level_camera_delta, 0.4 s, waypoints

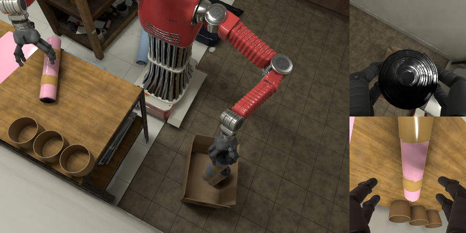R -536 923 655, 6 93 -36, 99 -1 12, 112, tips 18 -64 147, 18 64 146, -18 64 147, -18 -64 147. L 282 1076 268, 2 90 -43, -100 0 -4, 57, tips 19 36 146, 18 -37 146, -18 -36 146, -18 35 146. Camera 1851, 6 91 40, 100 -7 0

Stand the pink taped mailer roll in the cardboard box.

R501504509500500500489t500505500i500494500m500496500r500503500 L500510501500500500486t499466488i502550478m502549478r502452479
